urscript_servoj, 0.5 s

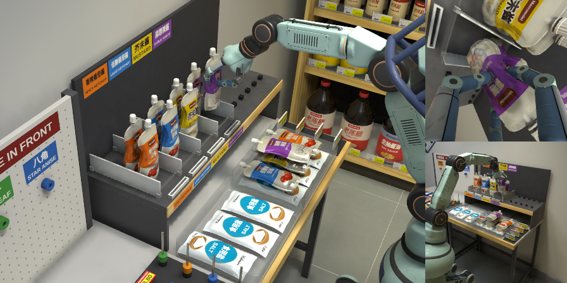R joints 8 12 74 7 44 -10, 653 -63 337, 61 -1 -79, 79 0 61, 39, tips 0 -18 145, 27 12 147, -31 15 147. Torso joints 118. Base. Camera 9 1290 1214, 34 -72 -60, -89 -46 4
servoj([0.1320, 0.2141, 1.2909, 0.1295, 0.7733, -0.1740])
rq_move(186)
set_thumb([0.000, -0.018, 0.145])
set_index([0.027, 0.012, 0.147])
set_middle([-0.031, 0.015, 0.147])
set_torso([0.118])
set_base([0.000, 0.000, 0.0000])

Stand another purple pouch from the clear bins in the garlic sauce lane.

servoj([0.1357, 0.2542, 1.2847, 0.1649, 0.7410, -0.2313])
rq_move(212)
set_thumb([0.000, -0.017, 0.145])
set_index([0.019, 0.011, 0.145])
set_middle([-0.023, 0.013, 0.145])
set_base([0.000, 0.000, -0.0001])
